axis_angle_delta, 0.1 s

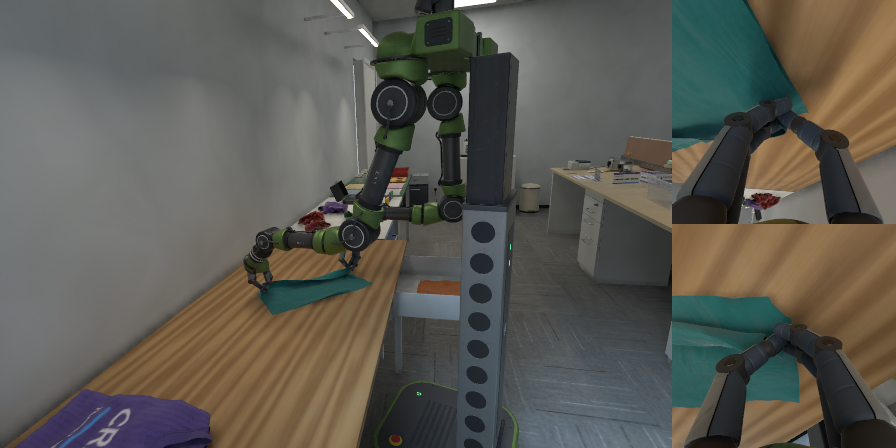R 432 -92 820, 8 -4 -100, -48 -87 0, 0, tips 0 -5 145, 12 -2 145, -12 3 147. L 643 212 819, 13 -28 -95, 91 42 0, 0, tips 0 2 144, 12 0 146, -12 -4 147. Base. Camera -282 1171 1411, 50 -82 -27, -86 -50 -6

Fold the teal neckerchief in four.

right position: 1.2 -0.9 -0.6; rotation: -0.39 0.85 -0.34 0.1; thumb: 0.0 2.2 -1.4; index: 0.0 -1.5 -0.9; middle: 0.0 -2.1 -1.1
left position: 0.8 -0.2 -0.7; rotation: 0.61 0.73 -0.31 0.1; thumb: 0.0 -2.1 -1.3; index: 0.0 1.7 -0.9; middle: 0.0 1.9 -1.1
base: 0.0 0.0 0.0
